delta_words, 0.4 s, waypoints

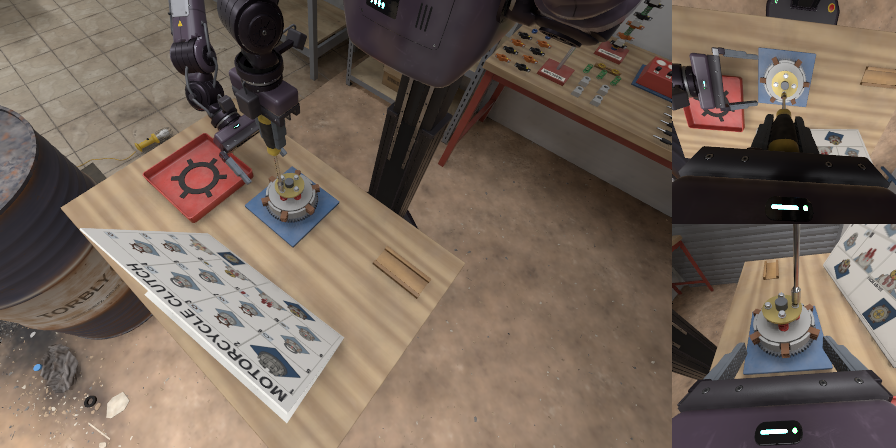R -153 603 488, 64 54 -55, -65 0 -76, 110. L -102 428 416, -1 100 -1, 76 0 -65, 29. Base. Camera 1539, 4 88 47, 100 -4 0

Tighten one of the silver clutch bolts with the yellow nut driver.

R right 0 L left 3 away 1 ccw 51 close 29 B500500500
